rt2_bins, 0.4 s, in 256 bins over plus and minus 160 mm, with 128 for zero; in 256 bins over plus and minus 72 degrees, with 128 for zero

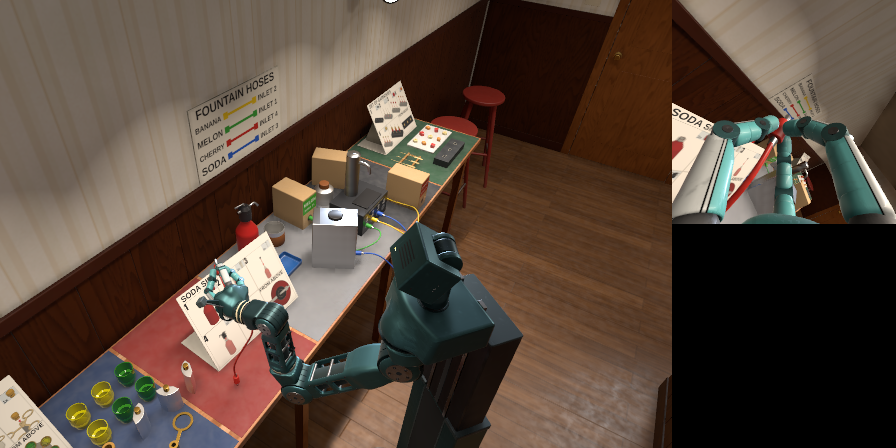R 440 -402 1348, 13 -99 9, -86 -7 50, 11, tips 0 -16 151, 6 4 147, -15 9 151. Base. Camera 493 558 2286, -29 -71 -64, -94 35 4

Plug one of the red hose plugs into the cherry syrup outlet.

0 136 133 146 127 128 129 255 128 129 128 128 128 128 129 127 127 128 128 128
